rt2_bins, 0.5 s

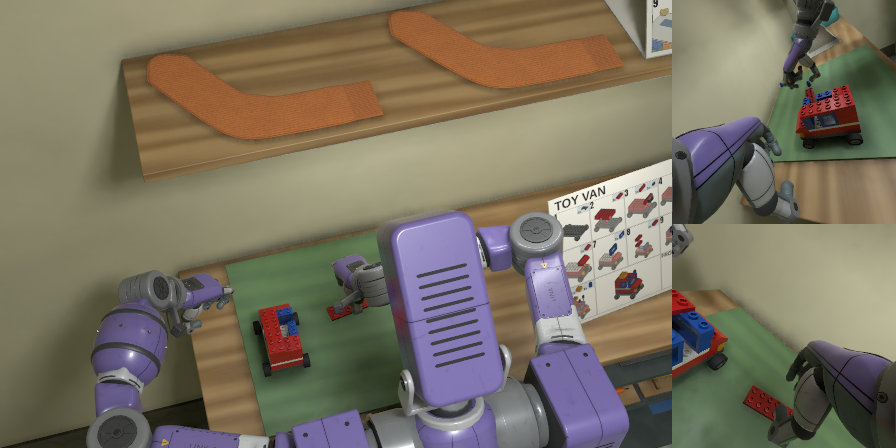R 516 32 848, 2 0 -100, 99 12 3, 24, tips 16 19 106, 17 72 107, 6 44 73, -10 40 65. L 517 313 891, 0 0 -100, -50 87 0, 25, tips 16 -19 107, 17 -75 107, 6 -43 74, -10 -40 65. Base. Camera -371 313 2361, 57 -16 -81, -28 -96 0

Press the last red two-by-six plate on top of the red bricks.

0 130 121 103 128 130 131 189 128 128 128 127 130 128 128 128 129 128 128 129 128 128 128 128 128 128 188 128 128 128 128 128 128 128 128 128 128 128 128 128 128 128
